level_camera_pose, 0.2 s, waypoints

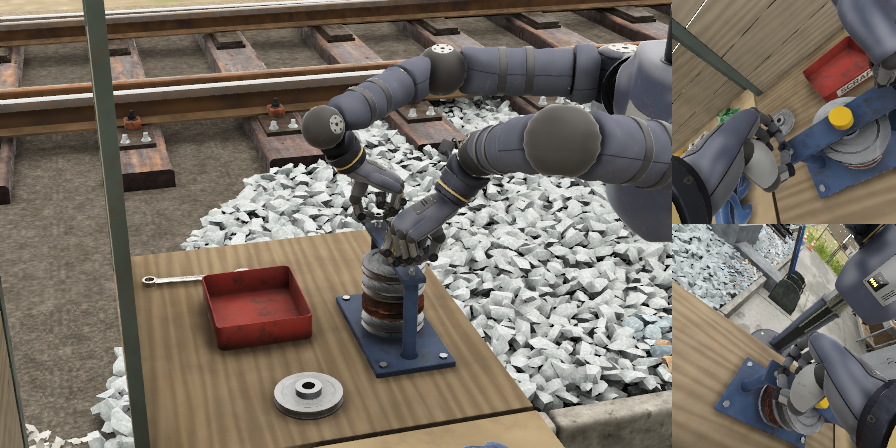R 73 752 1617, 1 100 0, 97 -1 26, 4, tips 18 33 106, 18 59 108, 7 45 63, -10 42 56, -22 42 51. L 118 750 1434, 0 100 1, 97 0 26, 4, tips 18 -33 106, 18 -59 108, 7 -45 63, -10 -42 56, -22 -42 51. Base. Camera 929, 0 42 91, 100 1 0
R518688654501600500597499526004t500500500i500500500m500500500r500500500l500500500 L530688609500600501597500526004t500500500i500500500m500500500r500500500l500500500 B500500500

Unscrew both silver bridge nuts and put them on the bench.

R518686654501600500597499526000t500507497i502490495l501500500 L530686608500600501597500526000t501492496i502510495
